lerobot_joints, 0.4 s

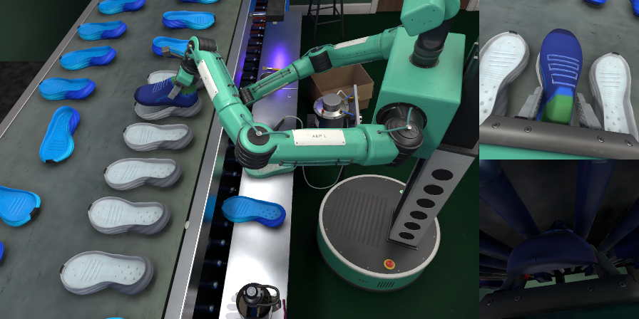R joints 60 12 -80 52 33 -36 -136, 843 -50 692, 69 20 -69, -28 96 0, 90. L joints 104 32 -87 77 65 -82 -119, 804 231 1135, 61 16 -77, 27 -96 1, 54. Torso joints 571. Base. Camera 151 981 1920, 32 -53 -78, -92 -38 -11
{"right_j1.pos": 60.4, "right_j2.pos": 11.9, "right_j3.pos": -79.6, "right_j4.pos": 52.4, "right_j5.pos": 33.2, "right_j6.pos": -36.0, "right_j7.pos": -135.9, "right_grip.pos": 81, "left_j1.pos": 103.9, "left_j2.pos": 32.0, "left_j3.pos": -87.3, "left_j4.pos": 77.2, "left_j5.pos": 65.1, "left_j6.pos": -82.3, "left_j7.pos": -119.2, "left_grip.pos": 49, "t1.pos": 571.1, "forward.pos": 0.0, "left.pos": 0.0, "turn_left.pos": 0.0}

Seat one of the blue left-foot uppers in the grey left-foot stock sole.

{"right_j1.pos": 60.4, "right_j2.pos": 11.1, "right_j3.pos": -79.8, "right_j4.pos": 50.6, "right_j5.pos": 33.8, "right_j6.pos": -35.1, "right_j7.pos": -136.7, "right_grip.pos": 72, "left_j1.pos": 102.1, "left_j2.pos": 27.2, "left_j3.pos": -85.3, "left_j4.pos": 63.9, "left_j5.pos": 73.9, "left_j6.pos": -86.1, "left_j7.pos": -128.0, "left_grip.pos": 40, "t1.pos": 570.6, "forward.pos": 0.1, "left.pos": 0.1, "turn_left.pos": 0.0}
